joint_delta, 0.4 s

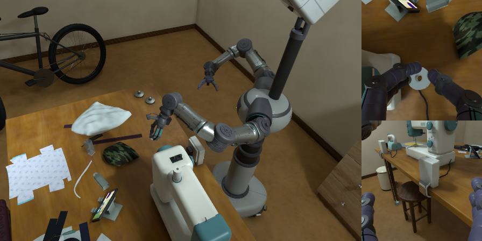R joints 117 53 40 104 23 -62 -34, 299 -87 184, -20 98 -7, 98 20 3, 83, tips 0 -50 96, 8 49 97, -8 49 97. L joints 126 54 73 75 77 95 -39, 416 387 262, 33 40 -85, 62 -77 -12, 9, tips 0 11 96, 8 -6 95, -8 -14 97. Torso joints 226. Camera 123 1013 1060, 19 -67 -72, -95 -32 5

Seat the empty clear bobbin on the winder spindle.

R500500500501500501500500 L657629515681460604457491t500493497i500500500m500513495
